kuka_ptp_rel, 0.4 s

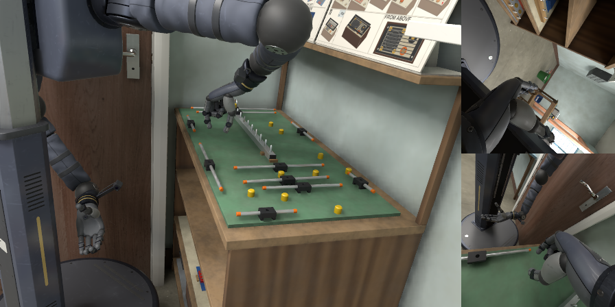R joints 76 87 -99 124 115 -58 -79, 307 -283 886, 0 1 -100, -19 98 1, 21, tips 15 22 124, 15 72 125, 6 43 74, -10 40 66, -22 39 59. L joints -6 4 -58 43 104 -70 12, 0 -103 621, -67 -57 48, 5 61 79, 96, tips 15 12 123, 21 -106 124, 4 -106 125, -13 -107 122, -28 -104 102. Torso joints 695. Base. Camera -488 -865 1217, 77 51 -38, 58 -81 9

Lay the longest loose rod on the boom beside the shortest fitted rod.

R: PTP_REL {A1 -1.32, A2 3.45, A3 0.47, A4 1.60, A5 0.15, A6 -10.29, A7 -15.45}
R: GRIP(21.0)
